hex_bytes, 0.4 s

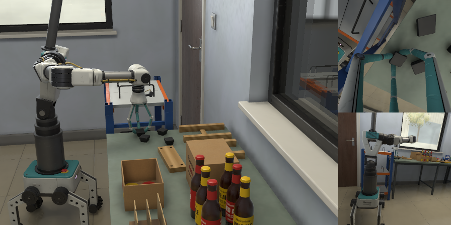R -151 837 2065, 0 100 0, 25 0 -97, 28, tips 0 -12 194, 23 9 198, -23 9 198. Base. Camera 1620, 0 34 94, 100 1 0

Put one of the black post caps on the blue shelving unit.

8237A36387D384981BC7C8007E68037FF81D80080B81E800800800800
